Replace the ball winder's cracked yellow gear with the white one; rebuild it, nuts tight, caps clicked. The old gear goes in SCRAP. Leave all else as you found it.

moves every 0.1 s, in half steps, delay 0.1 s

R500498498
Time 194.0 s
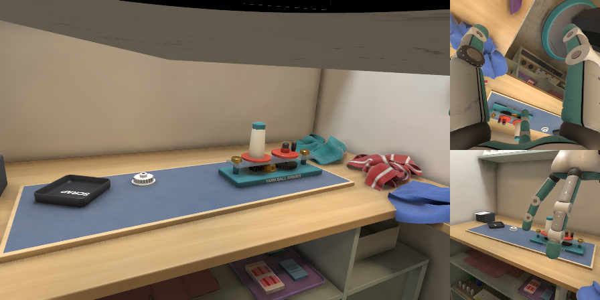C516 R618509358500600500400500493158t500410647i585472647m553573647r447573647l415472647e571372306

R492500505500504500500t500504500i496501500m498497500r502497500l504501500
R479502513500510500500t500507500i493502500m496494500r504494500l507502500
R458504531500518500500t500510500i491503500m494492500r506492500l509503500
R435506546500528500500t500510500i491503500m494492500r506492500l509503500
R421508557500534500500t500508500i490503500m494492500r506492500l510503500
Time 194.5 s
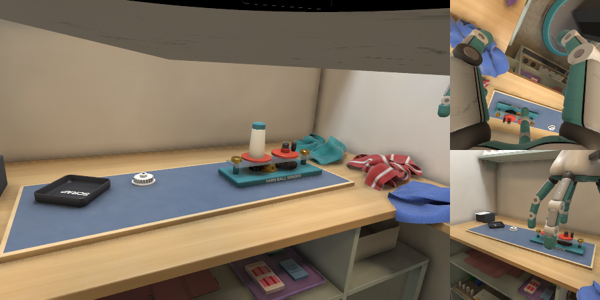C516 R612510363500600500400500503145t500419647i577475647m547565647r453565647l423475647e570372308

R418508559500536500500t500506500i490503500m494492500r506492500l510503500
R418508559502536500500t500505500i490504500m494491500r506491500l510504500
R418508559502536500500t500506500i490504500m494491500r506491500l510504500
R420508559502538502500t500507500i490504500m494491500r506491500l510504500
R420510559500538502500t500508500i489503500m493491500r507491500l510503500
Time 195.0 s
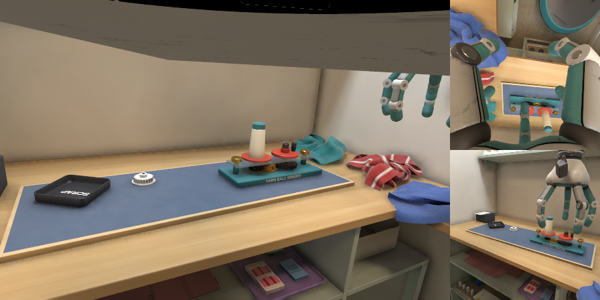C516 R589512380501600500407501536116t500430647i561480647m538552647r462552647l439480647e562374316

R420508559500536502500t500508500i489503500m493491500r507491500l511503500
R417508557502536502500t500508500i490503500m494492500r506492500l510503500
R417508557502538500500t500508500i496502500m497496500r503496500l504501500
R420508559502538500500t500508500i496501500m498497500r502497500l504501500
R420508561502536502500t500504500
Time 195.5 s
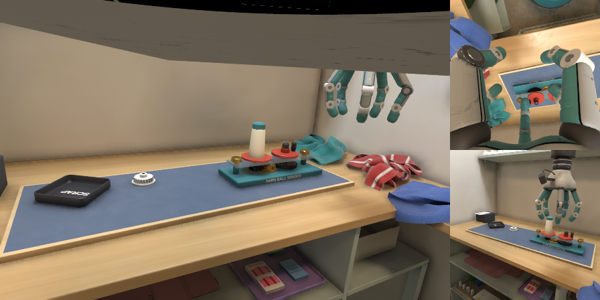C516 R567515396501600500425501566090t500443647i549484647m530541647r470541647l451484647e554379326

R420508559500536502500t500505500
R419508557500538502500t500502499i497501499m498498499r502498499l503501499
R420508559502538500500t500511498i485505496m490487496r510487496l515505496
R420508559502536500500t500502500i501500500m500500499r500500499l499500500
R420510559502536502500t500500501i504499501m502503501r498503501l496499501
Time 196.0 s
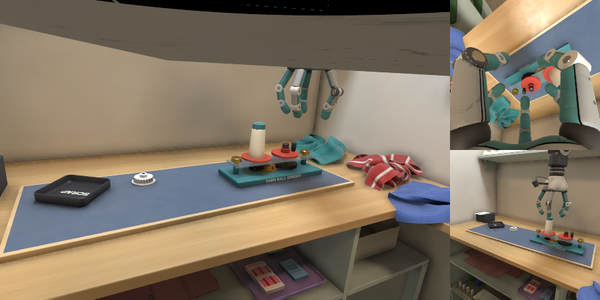C516 R545518413501600500451501587071t500453646i539487645m524534645r476534645l460487645e545386336

R422510559500536502500m505506502
R423508557500536502500t500499500r498503501
R437506548502530502500m501501500
R456504533502522500500
R477500515500512500500
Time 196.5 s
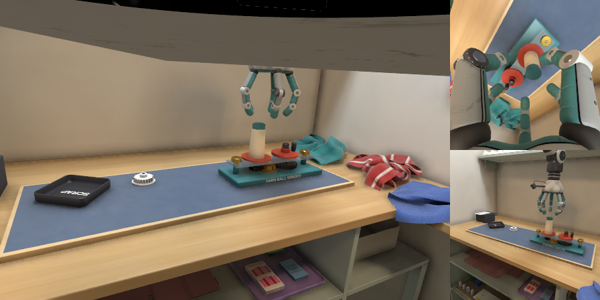C516 R526520428500600500480500598082t500451647i546485647m529539647r472540647l454485647e536397345

R494498504
R502498500
hold
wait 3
R504496496
hold
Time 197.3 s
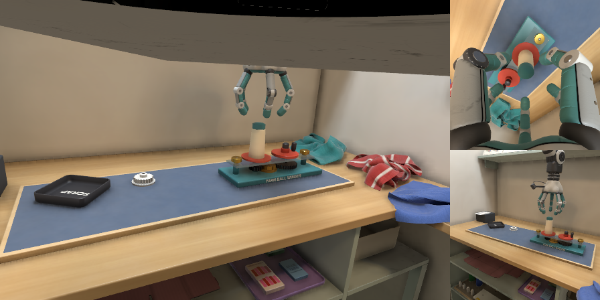C516 R523521429500600500483500599082t500451647i546485647m529540647r471540647l454485647e534399347

hold
hold
R502506500t500502500i498501500m499498500r501498500l502501500
R502516502502502500500t500506500i494502500m497496500r503495500l506502500
R502528502t500509500i491503500m495493500r505493500l509503500
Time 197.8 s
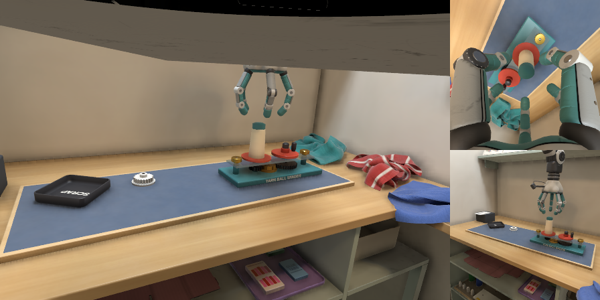C516 R524521429500600500483500599082t500451647i546485647m529539647r472539647l454485647e534399347

R500536500t500510500i490503500m493491500r506491500l510503500
R500532500t500511500i489503500m493491500r507491500l511503500
R502522500t500511500i489503500m493491500r507490500l511503500
Rt500511500i489504500m493491500r507490500l511504500
Rt500511500i489504500m493490500r507490500l511504500
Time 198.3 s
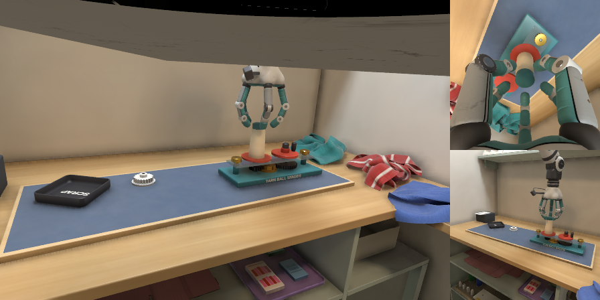C516 R523529430500600500484500599052t500467647i532489647m520528647r480527647l468489647e534403350

R502498498t500511500i489504500m493490500r507491500l511504500
Rt500511500i489504500m493490500r507491500l511504500
R502498498t500502499i499500499m498497499r502497499l509503499
Rt500508495i488504493m493490493r507490493l511503493
Rt500515491i478507486m487482486r513482486l521506486
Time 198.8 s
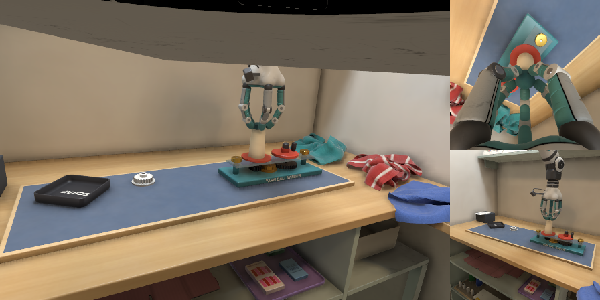C516 R523529430500600501484500599030t500477649i522493649m514519649r486519649l479493649e534404350

R502498498t500518490i474508484m485479485r515480485l523508484
R502486498i475508485m486480486
R502468498i476509485
R502460498t500518490i474509483m485478484r516479484l524508484
R502476496t500519489i472510482m484477483r517478483l525508483
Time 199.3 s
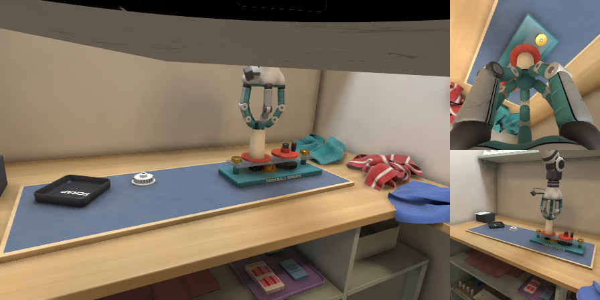C516 R524527430500600500484500599028t500479647i521493647m513519647r487517647l480494647e534402349

hold
hold
hold
hold
R502486494
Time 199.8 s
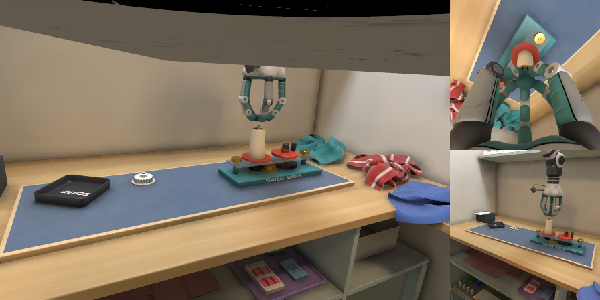C516 R523524430500600500484500599028t500479646i521493647m513519647r487517647l481493646e534401348

R499474490
R492476474
R483490457m485476483r517479483
R474508440
R469524428t500517490i474511483m485476482r517480484l523508485
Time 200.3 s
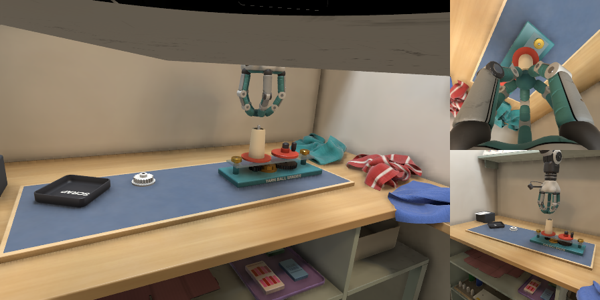C516 R521521425500600501484500599026t500480646i521492647m513518647r487516646l481494646e533396344

R469544426
R471560428
R474570434
R476574435
R476574437
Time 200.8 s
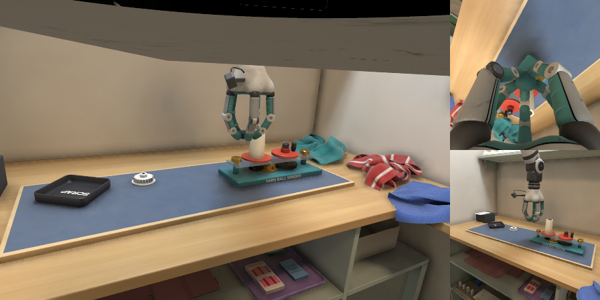C516 R513534407501600501484500599026t500480646i521492647m513518647r488516646l482494645e528394341

R476574439i474513482l523507486
R478578445
R483580455
R490570473
R497554488
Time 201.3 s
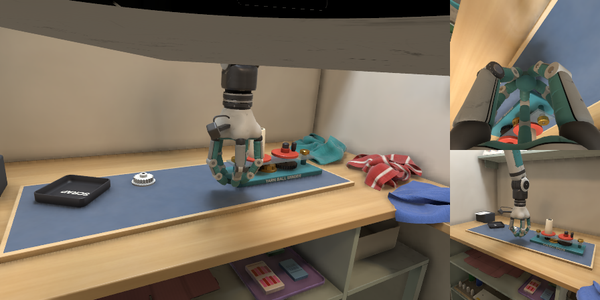C516 R506555392501600500484500599026t500480646i521492647m513518647r487516646l482494646e521402346

R502532496
R502514498
hold
Ri474513483m486475482r518481484l522507486
hold
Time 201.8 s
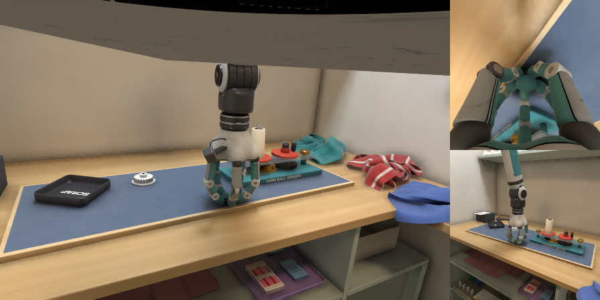C516 R506563391500600501484499599026t500480646i521493646m513518646r487516646l481494646e519408349

hold
R502502498500498500500t500509496i486507493m492487493r510490494l512503494
R502502498500496500500t500501500i499500500m499500500r500499500l501500500
Rt500499500i501500500m500501500r500500499l499500500
Rm501500500r500500499
Rt500499499m501500499r500500499
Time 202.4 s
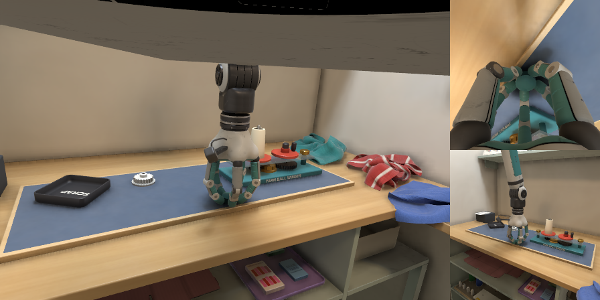C516 R506563391500600501482499598029t500478646i522492647m513519647r486517647l480493647e519408349

Ri501500500m501501500r500501500l500500499
Rt500495500i505498500m504504500r498504500l495499500
Rt500490500i510497500m507507500r495509500l490497500
Rt500487501i512497501m508509501r494511501l488496501
Rt500488501i511498501m507508501r494510501l488496501
R504498498t500495501i510498501m506507501r495508501l490497501
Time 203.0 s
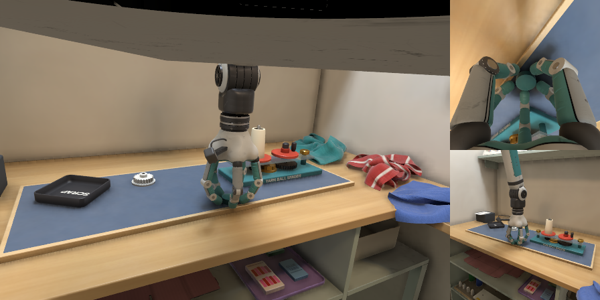C516 R506564391500600501482499598044t500469646i528490645m518524645r482524646l473491645e519408349

R504486498t500498500i511497501m507509501r494509501l489497501
R502466500t500496500i513496501m508511500r493511500l487496500
R504436504t500493500i508497500m505507500r495507500l492497500
R509412509t500491500i505498500m503505500r496505500l495498500
R516404525t500490500i505498500m503505500r496504500l495498500
